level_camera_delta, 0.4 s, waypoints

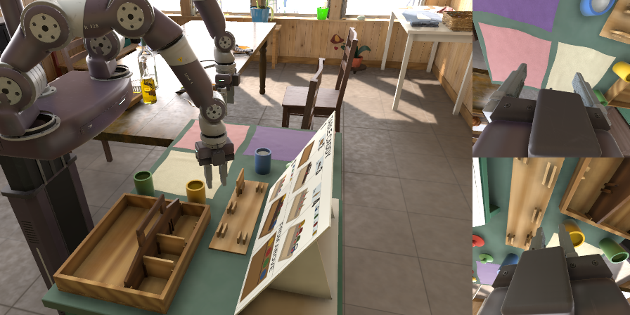R -68 573 817, -1 100 -1, -95 -1 -31, 30. L -43 490 1152, 0 100 0, -21 0 -98, 94. Base. Camera 1538, -1 52 85, 100 2 0

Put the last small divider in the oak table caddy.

R550502581501555499500 L500500500500500500500 B500500500
